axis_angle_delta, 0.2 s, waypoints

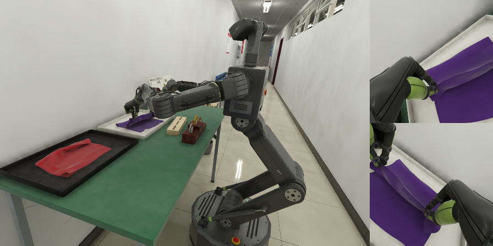R 613 14 857, 8 17 -98, 96 24 12, 0, tips 16 38 124, 16 52 126, 6 45 63, -10 43 56, -22 42 51. L 625 185 860, 11 -15 -98, -99 3 -12, 0, tips 15 -39 126, 16 -53 126, 6 -45 63, -10 -43 56, -22 -42 51. Base. Camera -123 1083 1235, 39 -86 -33, -90 -43 6

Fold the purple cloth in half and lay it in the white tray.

right position: -1.5 0.2 0.8; rotation: -0.12 -0.97 0.22 0.7; gripper: 0.1; thumb: 0.0 1.2 -0.4; index: 0.2 -1.3 -0.5; middle: 0.0 0.0 0.0; ring: 0.0 0.0 0.0; little: 0.0 0.0 0.0
left position: -1.8 0.2 0.6; rotation: 0.35 -0.92 -0.15 0.3; thumb: 0.1 -1.6 -0.5; index: 0.2 1.5 -0.5; middle: 0.0 0.1 0.0; ring: 0.0 0.0 0.0; little: 0.0 0.0 0.0
